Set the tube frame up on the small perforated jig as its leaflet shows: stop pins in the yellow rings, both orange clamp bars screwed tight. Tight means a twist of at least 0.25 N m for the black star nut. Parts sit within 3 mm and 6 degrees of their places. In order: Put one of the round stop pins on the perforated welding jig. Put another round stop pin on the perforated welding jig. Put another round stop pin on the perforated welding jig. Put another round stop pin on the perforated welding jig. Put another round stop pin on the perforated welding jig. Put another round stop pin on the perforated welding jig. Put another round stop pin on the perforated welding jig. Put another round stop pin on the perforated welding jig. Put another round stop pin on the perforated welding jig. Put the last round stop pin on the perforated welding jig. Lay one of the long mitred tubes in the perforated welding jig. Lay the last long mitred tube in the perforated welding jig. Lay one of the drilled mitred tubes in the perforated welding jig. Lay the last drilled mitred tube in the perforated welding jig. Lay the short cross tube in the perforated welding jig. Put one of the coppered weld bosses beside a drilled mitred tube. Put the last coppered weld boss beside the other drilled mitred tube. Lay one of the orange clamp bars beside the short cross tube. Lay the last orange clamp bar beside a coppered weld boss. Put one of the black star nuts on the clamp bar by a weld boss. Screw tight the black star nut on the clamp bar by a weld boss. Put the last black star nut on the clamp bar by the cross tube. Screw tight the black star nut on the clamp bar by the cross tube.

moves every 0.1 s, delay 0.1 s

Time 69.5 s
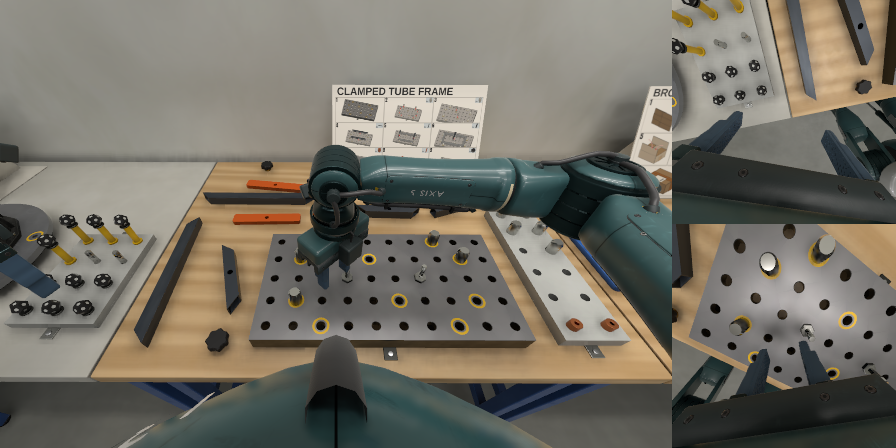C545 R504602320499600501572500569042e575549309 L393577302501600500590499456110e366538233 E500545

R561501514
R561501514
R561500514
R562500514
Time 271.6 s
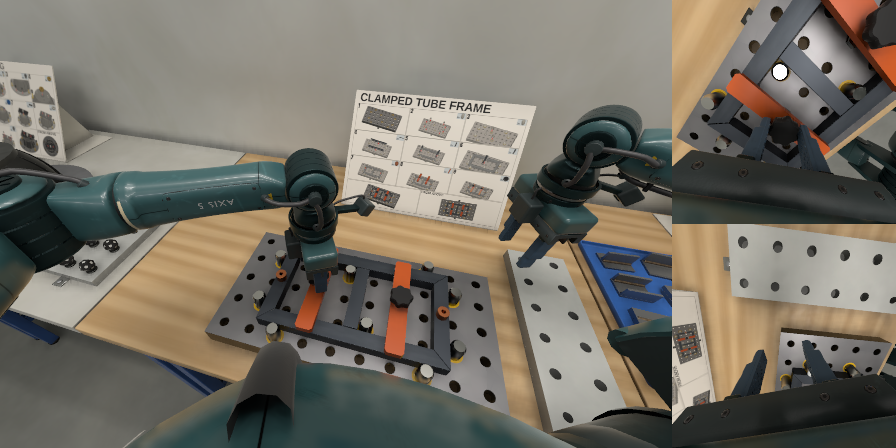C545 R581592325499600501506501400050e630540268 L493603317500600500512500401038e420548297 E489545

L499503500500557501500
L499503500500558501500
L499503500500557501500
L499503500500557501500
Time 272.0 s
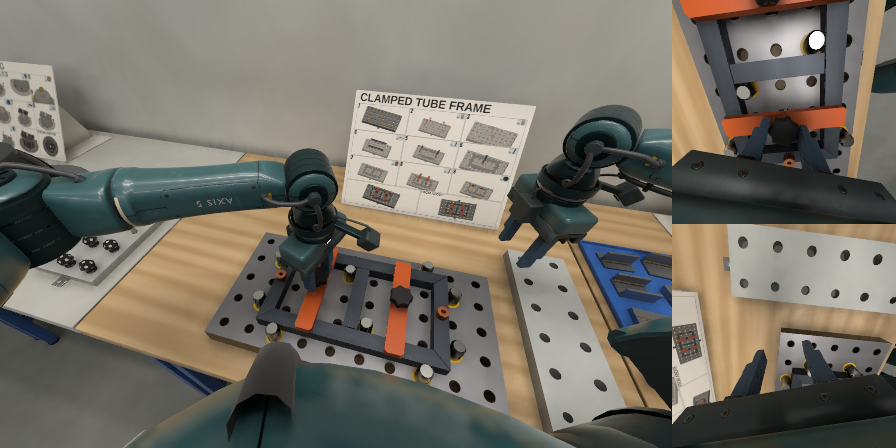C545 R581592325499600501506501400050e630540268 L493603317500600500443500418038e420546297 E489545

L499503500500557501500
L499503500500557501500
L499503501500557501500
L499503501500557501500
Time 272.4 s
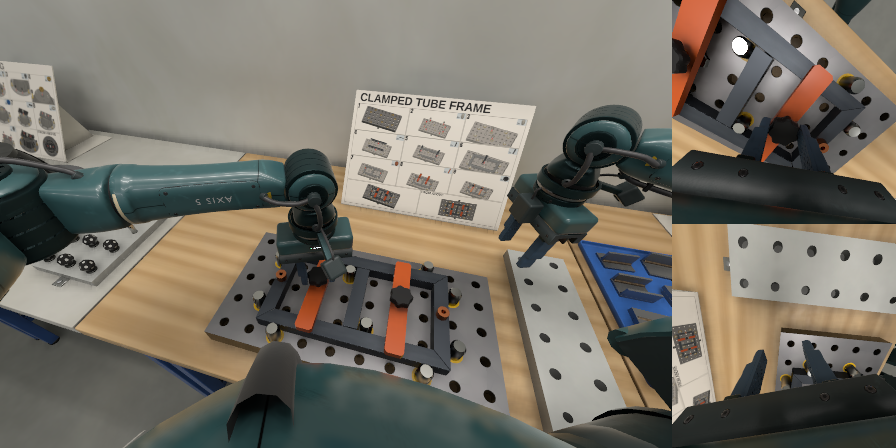C545 R581592325499600501506501400050e630540268 L493603317500600500400500497038e420545297 E489545

L499503501500557501500
L499503501500555501500
L499503501500546500500
L499503501500534500500
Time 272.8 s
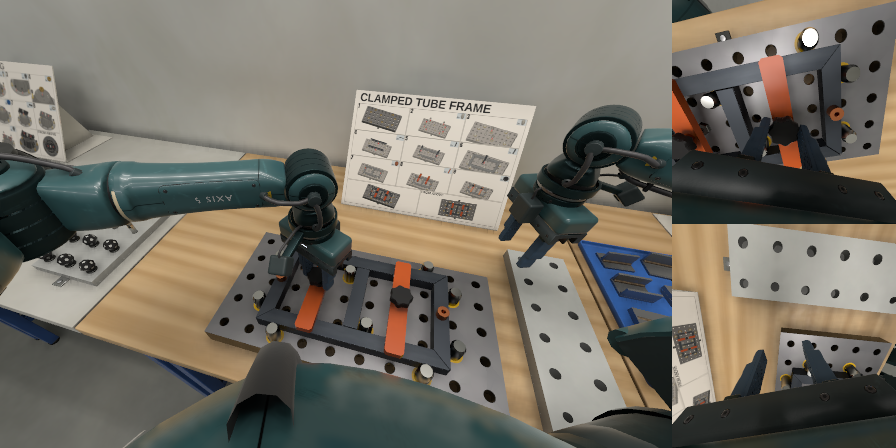C545 R581592325499600501506501400050e630540268 L493603317500600500428500570038e420543297 E489545

L499503501501518501500
hold
hold
L500503501500501500510
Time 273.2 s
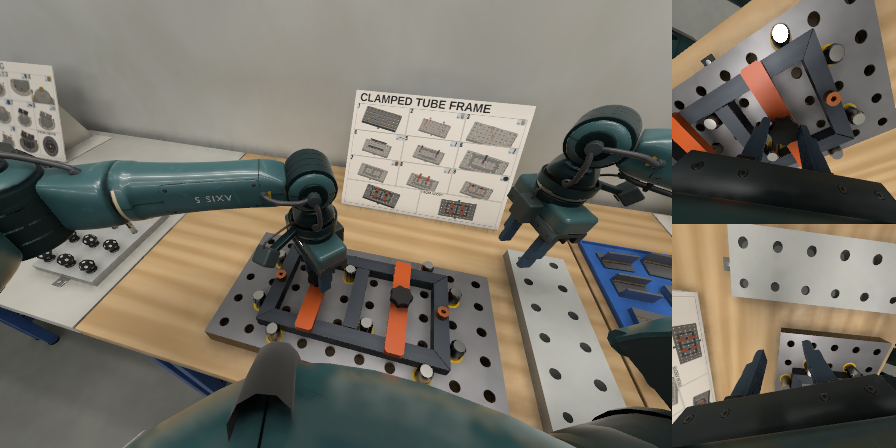C545 R581592325499600501506501400050e630540268 L493603317500600500445500584038e420543297 E489545

L500503501500501500509
hold
hold
L500500499501498500500
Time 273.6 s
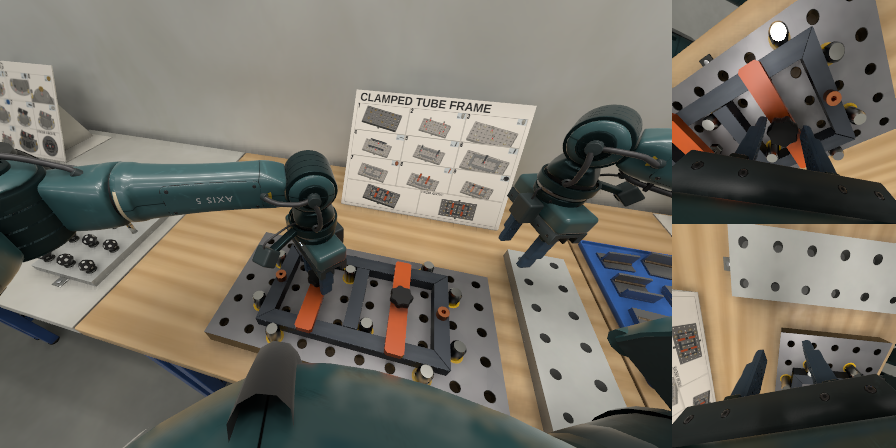C545 R581592325499600501506501400050e630540268 L493604317500600500446501584047e420543297 E489545

L500500500501489500500
L499500500500476500500
L500500500500462500500
L500500500500451500500
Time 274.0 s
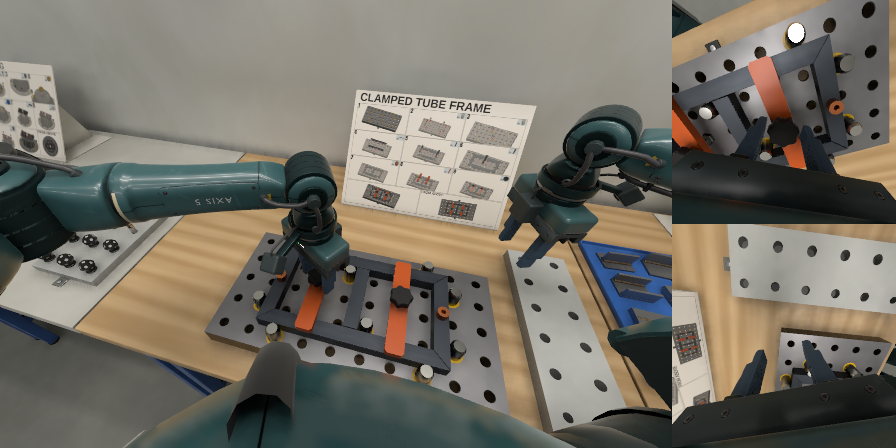C545 R581592325499600501506501400050e630540268 L493604317500600500427500569047e420544297 E489545

L500500500500446500500
L500500500500445500500
L500500500500445500500
L500500500500445500500
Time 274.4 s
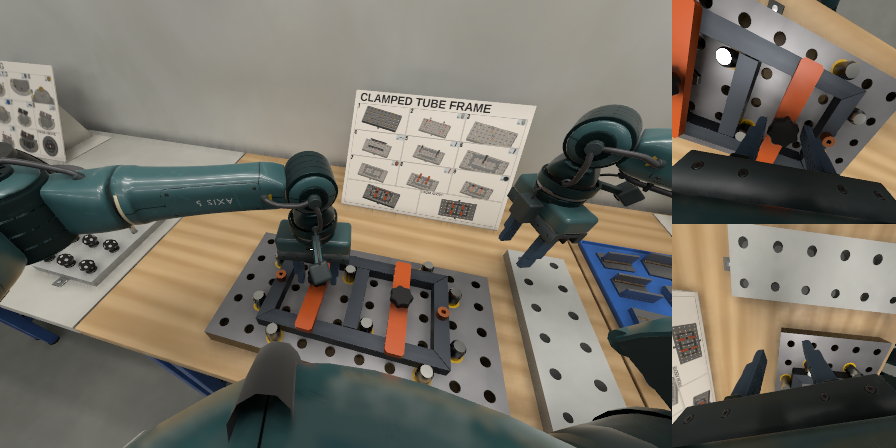C545 R581592325499600501506501400050e630540268 L493604317500600500400500497047e420545297 E489545

L500500500500445500500
L500500500500445500500
L500500500500444500500
L500501500500444500500
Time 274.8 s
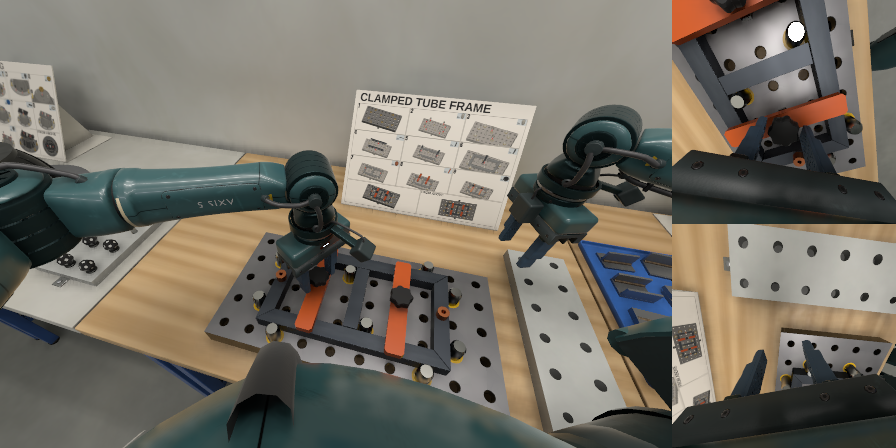C545 R581592325499600501506501400050e630540268 L493604317500600500434500425047e420546297 E489545

L500501500501445500500
L500500500501444500500
L500499500500445500500
L500500500500445500500
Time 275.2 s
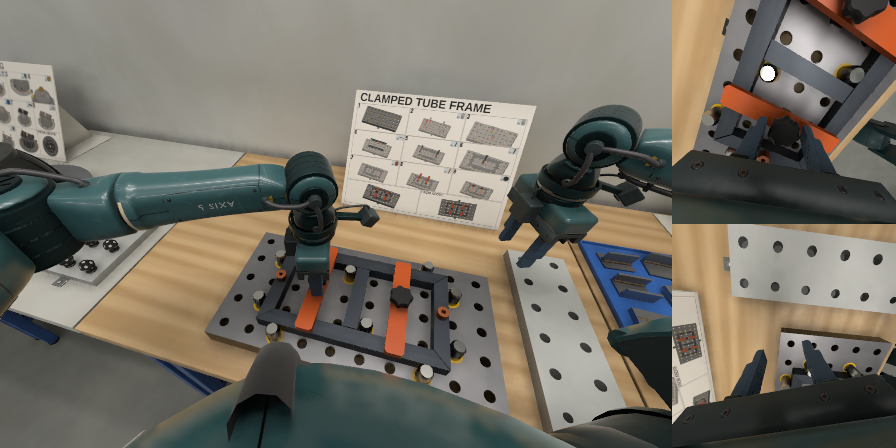C545 R581592325499600501506501400050e630540268 L493604317500600500509500400047e420548297 E489545

L500501500500445500500
L500500500500445500500
L500500500501445500500
L500500500501445500500
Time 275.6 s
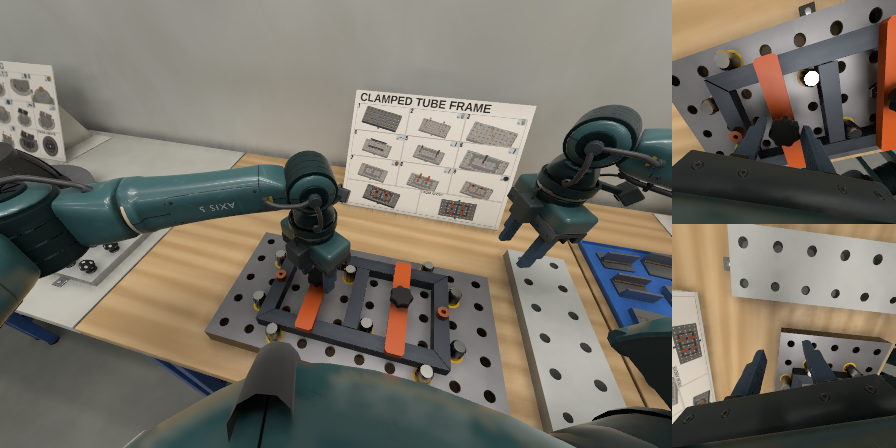C545 R581592325499600501506501400050e630540268 L493604317500600500579500438047e420550297 E489545

L500500500500445500500
L500500500500444500500
L500500500500444500500
L500500500500445500500
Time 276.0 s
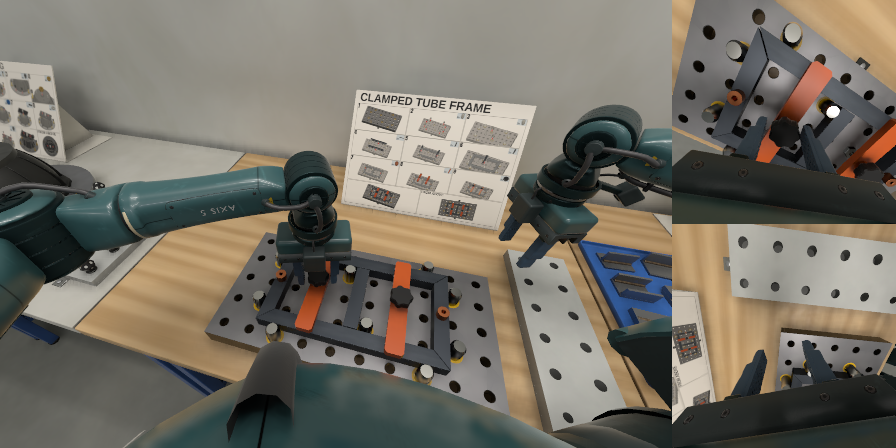C545 R581592325499600501506501400050e630540268 L493604317500600500599500515047e420552296 E489545

L500500500500445500500
L500500500500447500500
L500500500500456500500
L500500500500468500460
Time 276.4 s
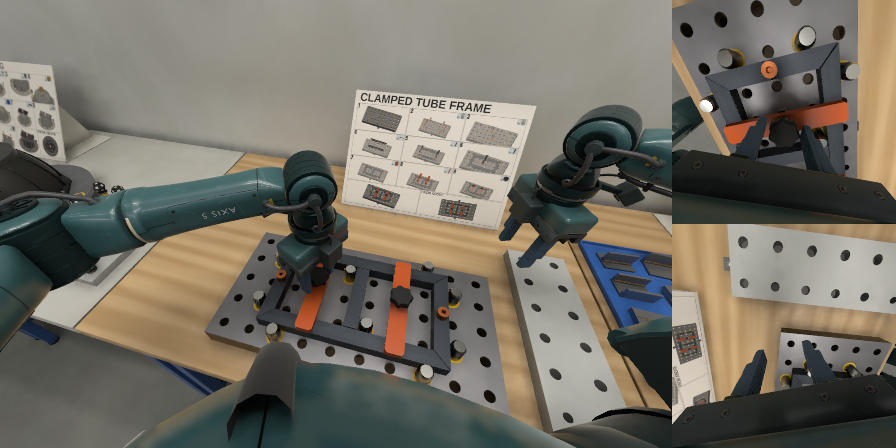C545 R581592325499600501506501400050e630540268 L493604317500600500560500580047e420555296 E489545

L500501500500483500460
L500500500500494500460
L500500500500499500490
L500500500500502500490
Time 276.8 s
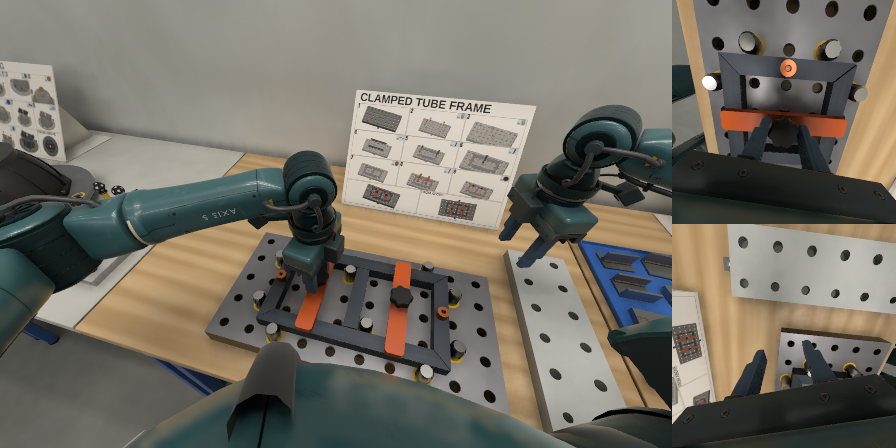C545 R581592325499600501506501400050e630540268 L493604317500600500540500592038e421556295 E489545

L500500500500512500490
L500500500500524500500
L500500500500538500500
L500500500500549500500
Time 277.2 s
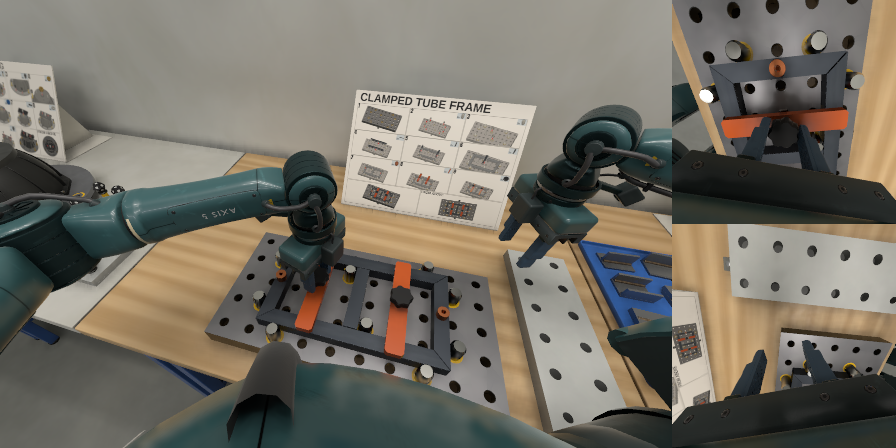C545 R581592325499600501506501400050e630540268 L493604317500600500561500579038e420555296 E489545

L500500499500555500500
L500500499500556500500
L500500499500556500500
L500500499500556500500
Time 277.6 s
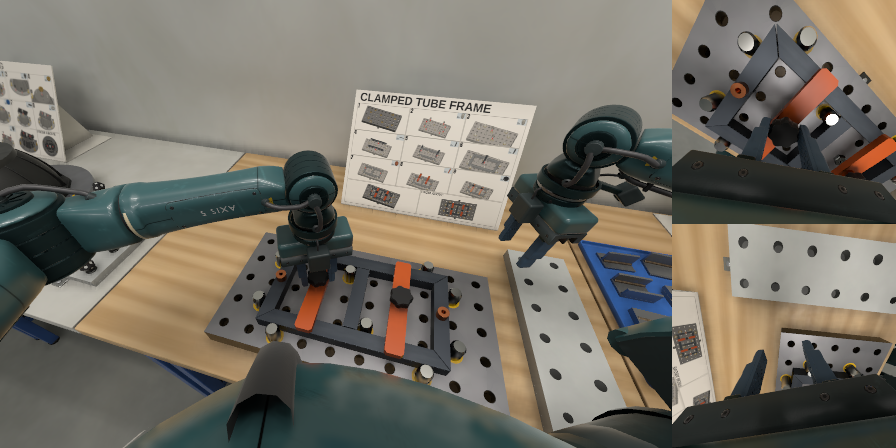C545 R581592325499600501506501400050e630540268 L493604317500600500599500512038e420552296 E489545

L499500499500556500500
L499500499500555500500
L499500499500555501500
L499500499500555501500
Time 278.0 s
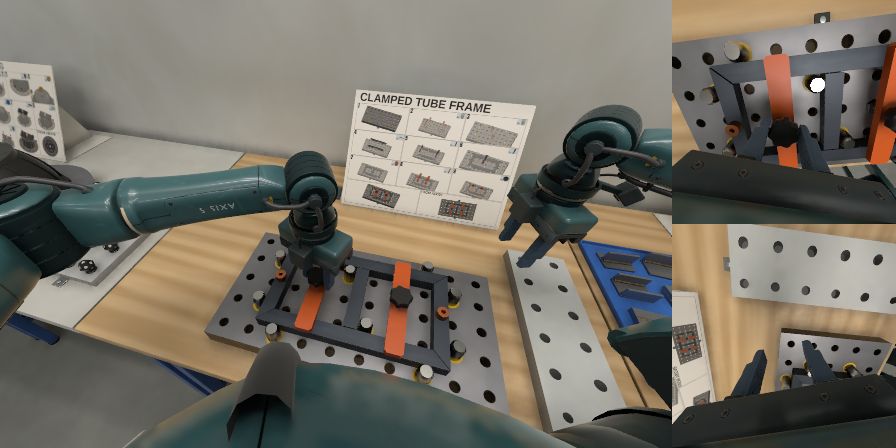C545 R581593325499600501506501400050e630540268 L493604317500600500582500443038e420550296 E489545

L498500499500556500500
L498500500500556501500
L498500500500556501500
L498500500500556501500
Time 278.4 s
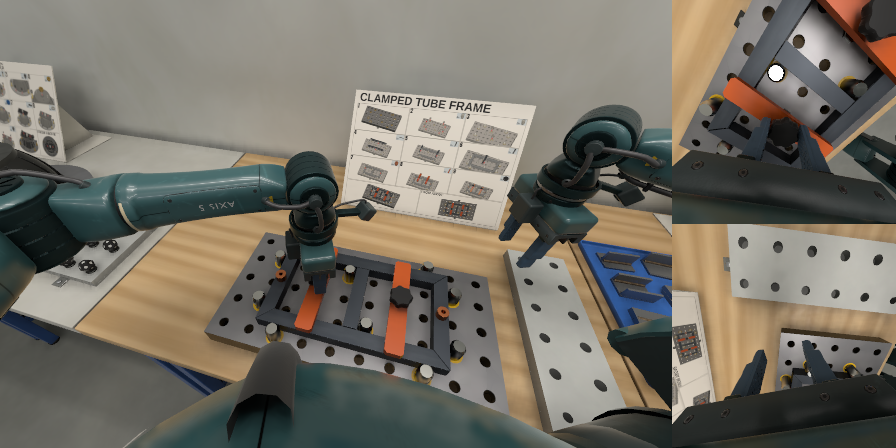C545 R581592325499600501506501400050e630540268 L493604317500600500505500400038e420548297 E489545

L498500500500556501500
L498500501500555501500
L498500501500555501500
L498500501500556501500
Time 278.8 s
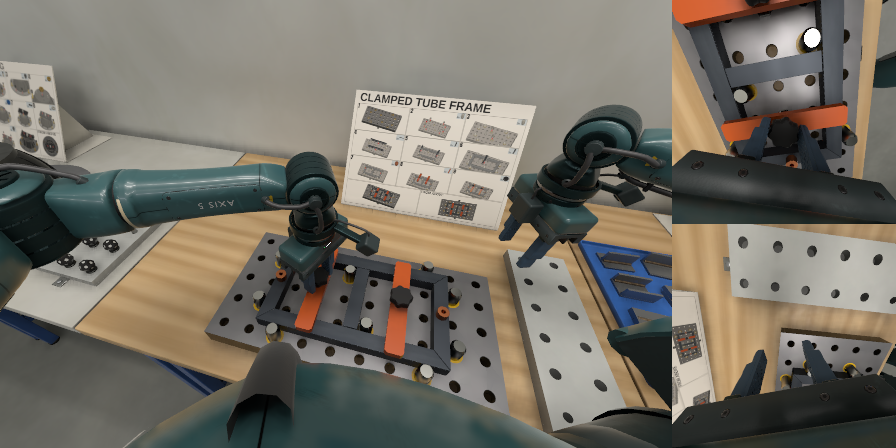C545 R581592325499600501506501400050e630540268 L493604317500600500431500428038e420546297 E489545

L498500501500556501500
L498500501500555501500
L499500501500555501500
L499500502500555501500
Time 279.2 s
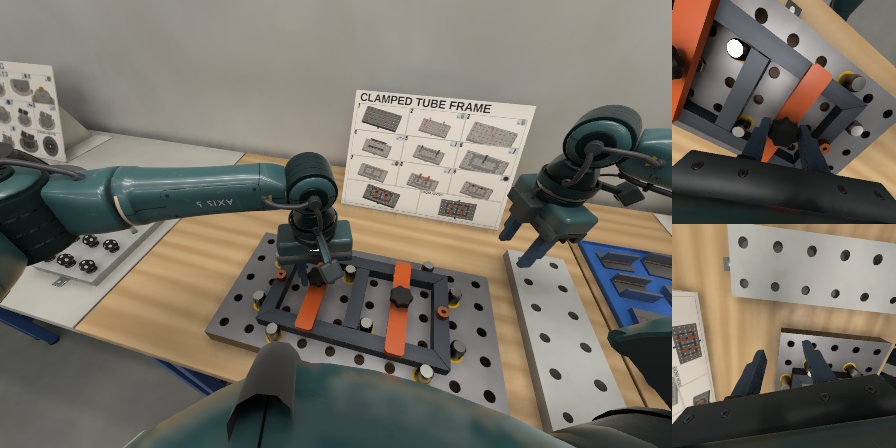C545 R581592325499600501506501400050e630540268 L493604317500600500400500502038e420545297 E489545

L499500502500555501500
L499500502500554501500
L500500501500545500500
L500500501500532500500
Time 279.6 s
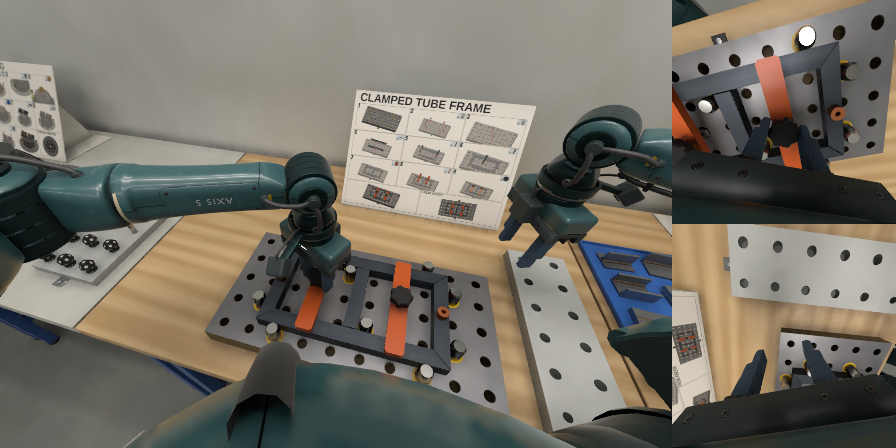C545 R581592325499600501506501400050e630540268 L493605317500600500431500572038e420544297 E489545

L500500501500517501500
L500500501500506500500
hold
hold
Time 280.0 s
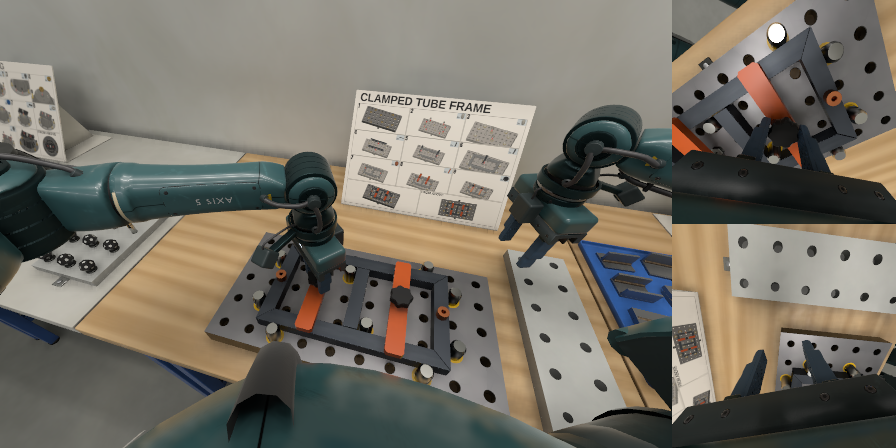C545 R581592325499600501506501400050e630540268 L493605317500600500448500586038e420543297 E489545

L500500501501499500510
L500500501501499500509
L500500500500500500500
L500500500
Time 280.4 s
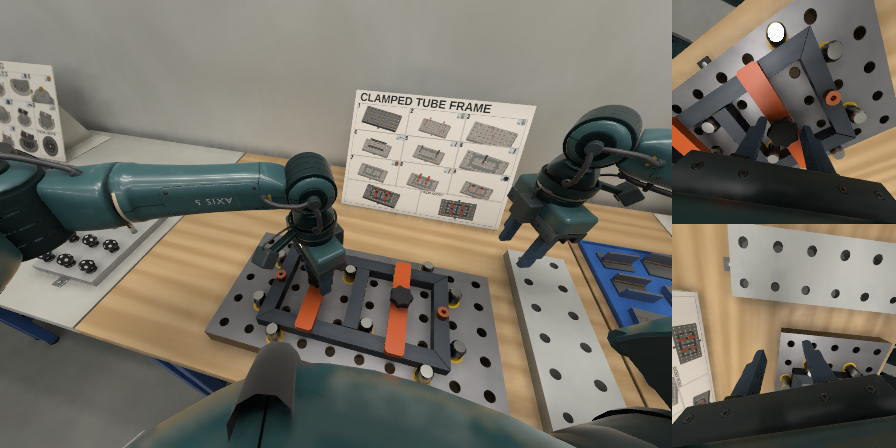C545 R581592325499600501506501400050e630540268 L492604317500600500448500585047e420543297 E489545

L500500500500498500500
L501500500500488500500
L501500500500476500500
L500500500500462500500
L500500500500451500500
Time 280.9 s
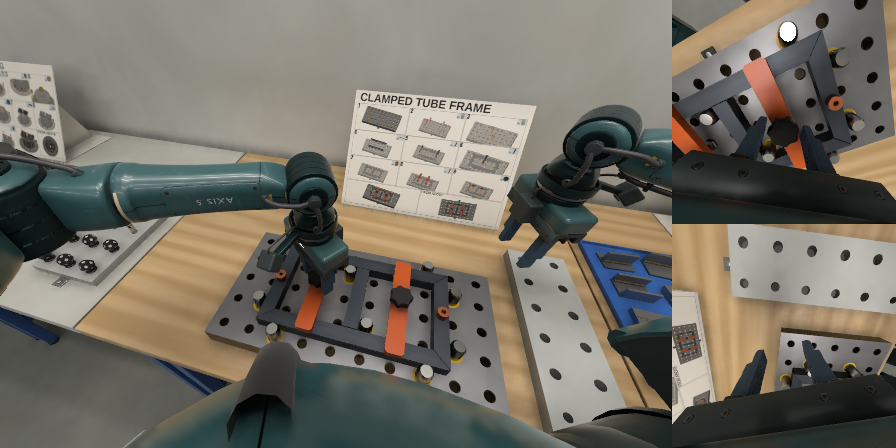C545 R581592325499600501506501400050e630540268 L493604317500600500434500575047e420544297 E489545

L500500500500446500500
L500500500500444500500
L499500500500444500500
L499500500501445500500
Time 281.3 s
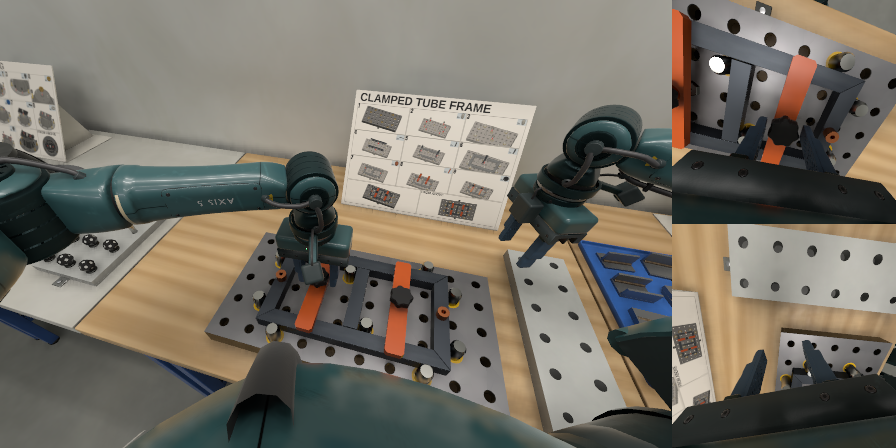C545 R581592325499600501506501400050e630540268 L493604317500600500400500508047e420545297 E489545

L500500500501444500500
L501500500500444500500
L500500500500444500500
L500501500500445500500
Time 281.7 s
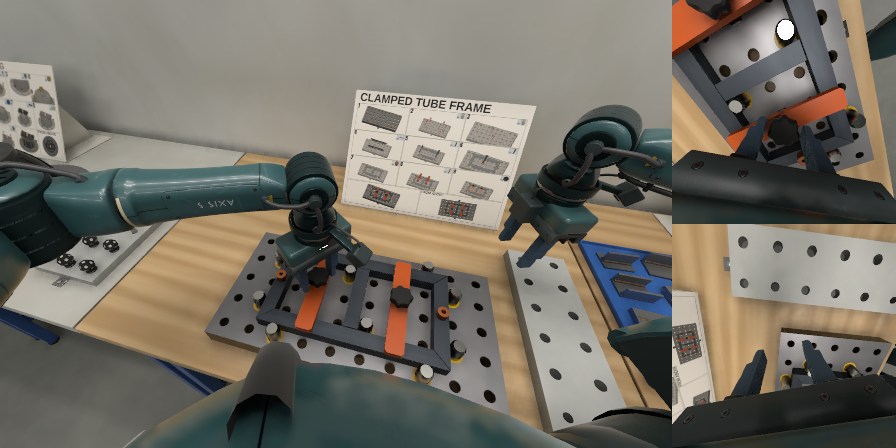C545 R581592325499600501506501400050e630540268 L493604317499600500426500433047e420546297 E489545

L500501500500445500500
L500500500501445500500
L500499500501445500500
L500500500500444500500
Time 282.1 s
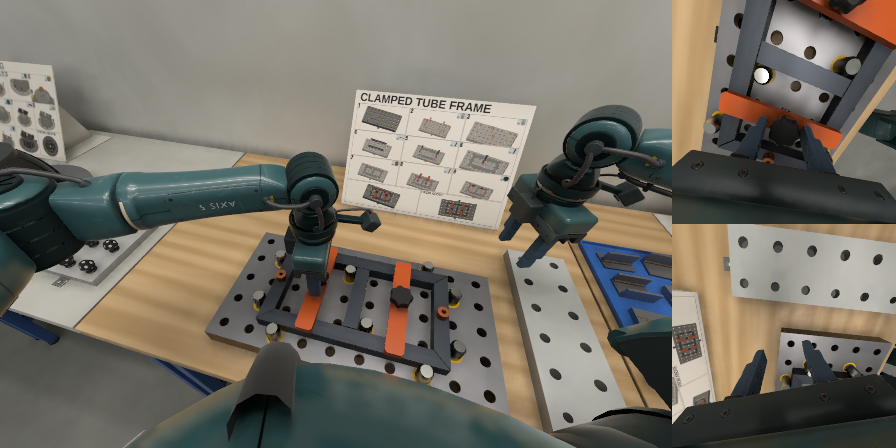C545 R581592325499600501506501400050e630540268 L493605317499600500498500400047e420548297 E489545

L500500500500444500500
L500500500501445500500
L500500500501445500500
L500500500500445500500
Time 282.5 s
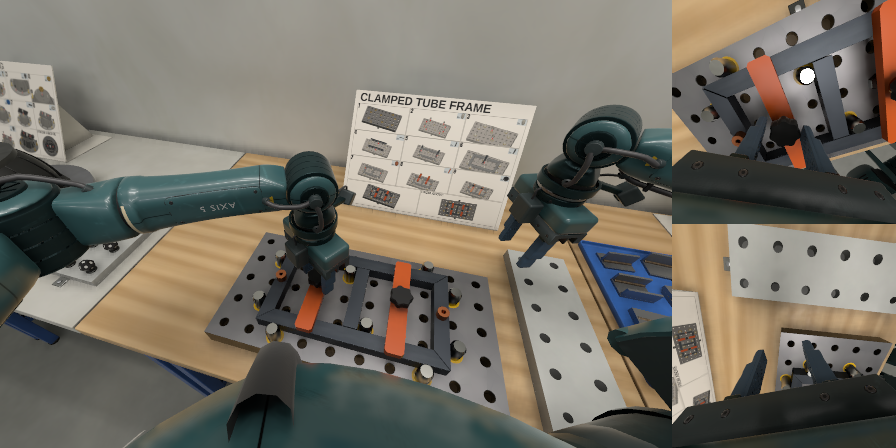C545 R581592325499600501506501400050e630540268 L493604317500600500572500430047e420550297 E489545

L500500500500444500500
L500500500500444500500
L500500499501444500500
L500500500501445500500
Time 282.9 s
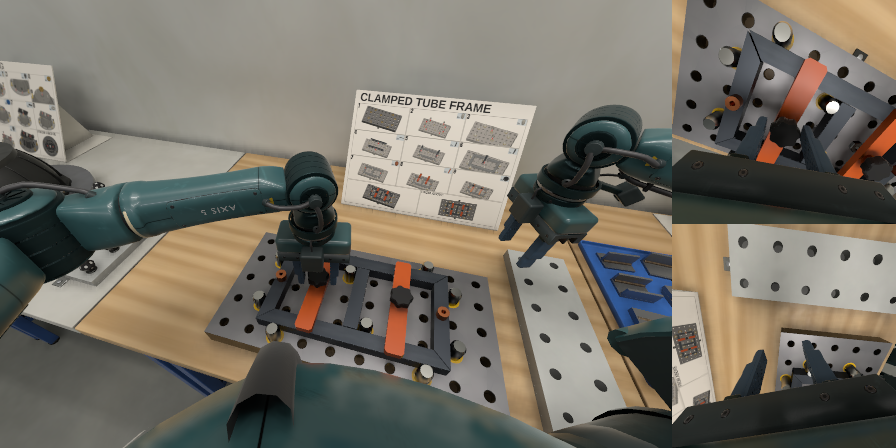C545 R581592325499600501506501400050e630540268 L493604317500600500600500505047e420552296 E489545

L500501500500445500500
L500501500500446500500
L500500500500455500500
L500499500500468500460
